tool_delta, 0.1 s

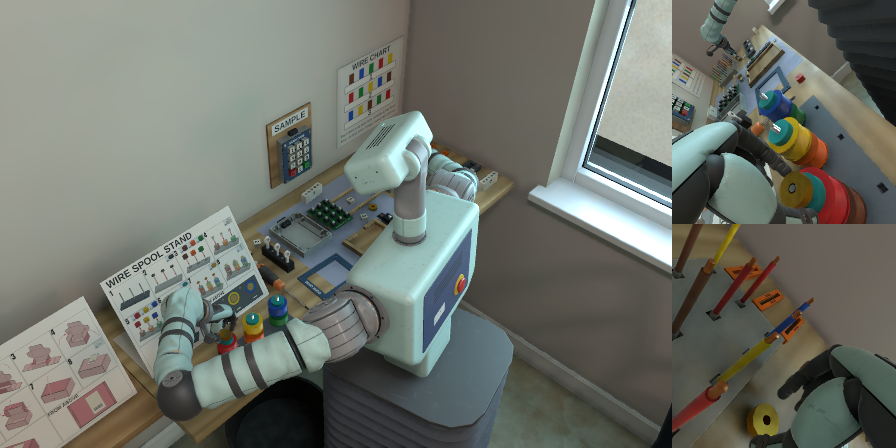R 287 1415 1806, 0 100 0, 66 0 75, 25, tips 13 14 104, 13 65 105, 5 37 63. L -268 1327 1073, 0 100 0, -60 0 -80, 22, tips 13 -15 105, 13 -63 105, 5 -37 62. Base. Camera 1441, 0 67 74, 100 0 0

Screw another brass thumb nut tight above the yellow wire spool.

R500499508500500500495t500502500i500498500m500500499 Lt500500500i500500500m500500500 B500500500
